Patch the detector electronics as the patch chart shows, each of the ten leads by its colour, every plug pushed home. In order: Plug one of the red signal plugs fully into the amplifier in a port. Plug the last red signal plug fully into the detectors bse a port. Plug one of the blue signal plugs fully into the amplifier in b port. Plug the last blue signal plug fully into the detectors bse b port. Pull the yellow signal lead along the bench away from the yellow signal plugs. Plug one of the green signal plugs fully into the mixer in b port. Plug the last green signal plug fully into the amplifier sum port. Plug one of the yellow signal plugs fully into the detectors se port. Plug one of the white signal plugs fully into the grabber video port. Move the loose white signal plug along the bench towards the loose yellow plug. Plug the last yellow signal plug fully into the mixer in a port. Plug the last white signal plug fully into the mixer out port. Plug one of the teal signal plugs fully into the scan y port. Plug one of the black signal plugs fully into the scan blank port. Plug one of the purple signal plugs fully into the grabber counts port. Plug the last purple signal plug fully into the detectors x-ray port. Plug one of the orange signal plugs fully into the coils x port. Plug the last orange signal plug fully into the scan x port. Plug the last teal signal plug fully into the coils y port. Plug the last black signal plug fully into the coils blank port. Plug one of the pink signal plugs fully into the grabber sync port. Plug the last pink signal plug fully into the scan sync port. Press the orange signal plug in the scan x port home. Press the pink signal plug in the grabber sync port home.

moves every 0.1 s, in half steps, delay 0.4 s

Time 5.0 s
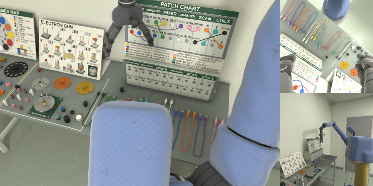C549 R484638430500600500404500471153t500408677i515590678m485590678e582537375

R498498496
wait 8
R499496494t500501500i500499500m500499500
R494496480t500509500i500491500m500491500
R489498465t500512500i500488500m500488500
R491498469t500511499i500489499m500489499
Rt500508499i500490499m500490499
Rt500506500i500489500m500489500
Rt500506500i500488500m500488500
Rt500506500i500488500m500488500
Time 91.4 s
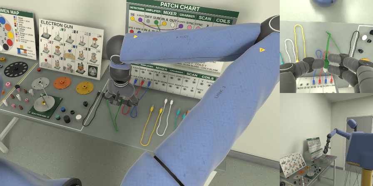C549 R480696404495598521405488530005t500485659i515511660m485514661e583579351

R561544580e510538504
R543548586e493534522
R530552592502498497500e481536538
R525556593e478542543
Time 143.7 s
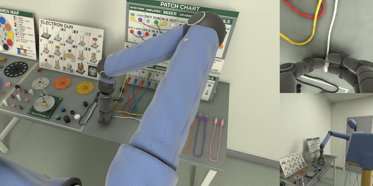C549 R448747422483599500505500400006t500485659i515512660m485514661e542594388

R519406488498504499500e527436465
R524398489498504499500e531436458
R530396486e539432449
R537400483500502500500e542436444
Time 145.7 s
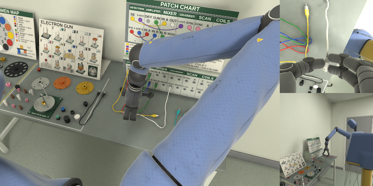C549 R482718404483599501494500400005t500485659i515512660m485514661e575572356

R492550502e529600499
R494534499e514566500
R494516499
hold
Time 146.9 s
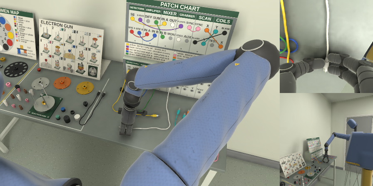C549 R477747404483598501494500400005t500485659i515512660m485514661e576603367

hold
hold
hold
hold
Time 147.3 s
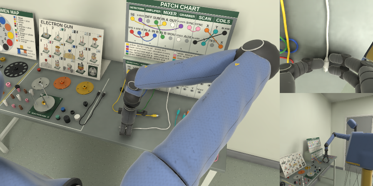C549 R477747404483598501494500400012t500482658i515516660m485516660e576603367

hold
hold
hold
R498486499
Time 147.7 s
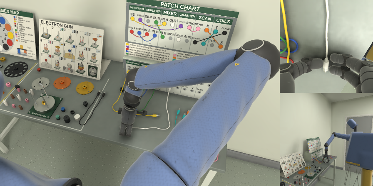C549 R477747404483598501494500400014t500481659i515517660m485518660e576603367

R498472499
R498452499
R497440498500504500500
R498442499500520500500
R497452498500538500500e511478483
R498456499500550500500e507478485
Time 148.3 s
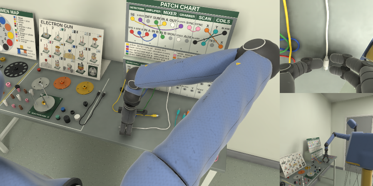C549 R477744404483598501494500400014t500481659i515518660m485518660e576600365

R497452498500554500500
R497450498498558499500
R497448498498560499500
R497448498500562500500
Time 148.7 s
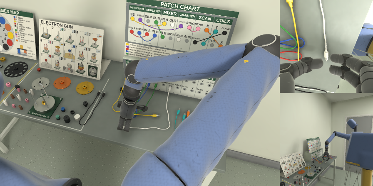C549 R477732404483598505475501403014t500481659i515518660m485518660e578594362

R499450497500564500500e497472493
R502452501500564500500e490464496
R505452503500564500500
R512458507500566500500
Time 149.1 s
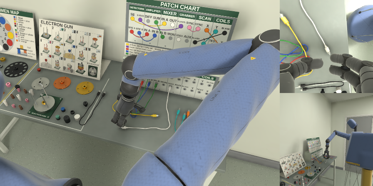C549 R477722404486598511438500422014t500481659i515518660m485518660e579589359

R522462514499568497500
R530472516498570499500e494482499
R533480518500570500500e495484497
R537490520500568500500
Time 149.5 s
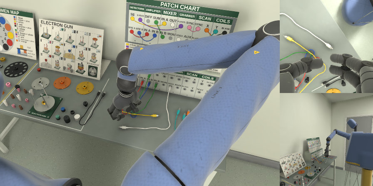C549 R478714405491598516412500453014t500481659i515518660m485518660e578583359

R537496520499568497500
R538498522499568497500
R538500522501568498500e497504505
R538500522501568498500e501502503
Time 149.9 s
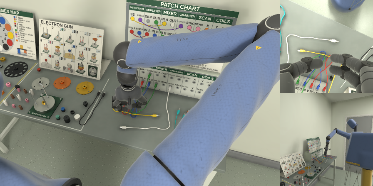C549 R485708409501598518400499509014t500481659i515518660m485518660e576579358

R538498522500566500500e498506503
R538500522500564500500e491488504
R538500522501564498500e483474504
R538498522501562498500e488484504
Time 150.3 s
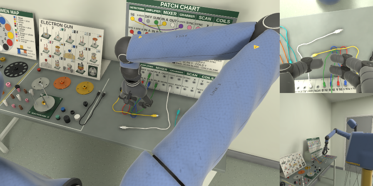C549 R493708413508598515413500550014t500481659i515518660m485518660e575579359

R538498522501560498500e501506503
R540498523500556500500e507514500
R538500522500554500500e506518501
R533500518500552500500e498506503
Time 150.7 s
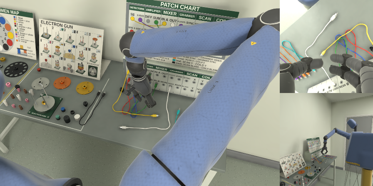C549 R503708418515598509451500587014t500481659i515518660m485518660e573576360

R522498514501548498500e484482507
R512496507501530498500e485480505
Re494492501
hold
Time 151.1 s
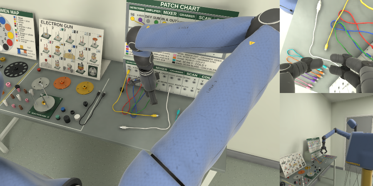C549 R512709423517599502490500600014t500481659i515518660m485518660e574577360

hold
R497524498500496500500
R493554496500492500500
R491582492500490500500e500552523
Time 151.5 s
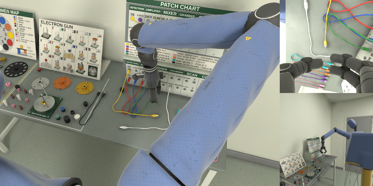C549 R515709424517598499508500600014t500481659i515518660m485518660e571574361

R492596490500490500500e499558525
R494602491500490500500e498568527
R494600494503492499500e499574525
R496582495503496499500e510578514
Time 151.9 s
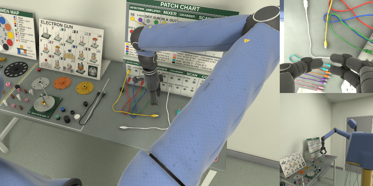C549 R514717424517599499505500600014t500481659i515518660m485518660e571580364

R498562496e518582504
R498544499
R497532498
R497516498
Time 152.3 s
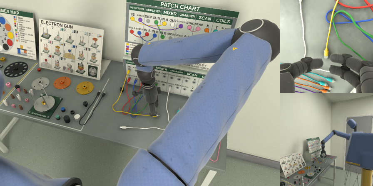C549 R513738423518598500499500600014t500481659i515518660m485518660e570594369

R497504498
hold
R498498499
hold
